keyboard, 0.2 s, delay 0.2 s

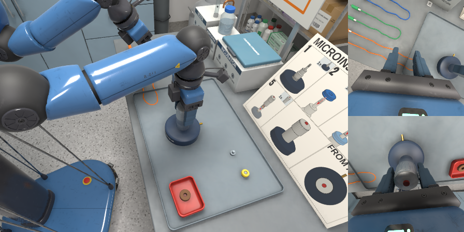R 47 467 378, 0 100 0, 36 0 -93, 55. L -57 397 588, 44 86 27, 53 0 -85, 37. Camera 564, 3 79 62, 100 -4 0

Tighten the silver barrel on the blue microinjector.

R> x40
